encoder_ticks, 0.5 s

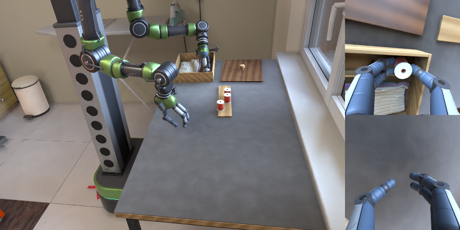R joints 20 -14 107 4 -110 -6, 377 -302 62, 40 0 -92, 88 -26 39, 30, tips 0 -24 145, 12 23 147, -12 23 147. L joints 18 -4 90 51 -94 72, 442 218 45, 13 -19 -97, 4 -98 20, 27, tips 0 22 145, 12 -22 147, -12 -22 146. Torso joints 668. Base. Camera 595 -1218 729, -21 81 -55, 98 19 -11
2280,1884,3264,2097,796,1975,30,0,-24,145,12,23,147,-12,23,147,2255,1998,3071,2628,974,2867,27,0,22,145,12,-22,147,-12,-22,146,668,0,0,2048

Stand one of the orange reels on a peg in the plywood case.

2280,1883,3265,2096,796,1974,30,0,-24,145,12,23,147,-12,24,147,2261,1991,3131,2628,938,2904,43,0,31,145,12,-30,147,-12,-29,146,668,0,0,2048
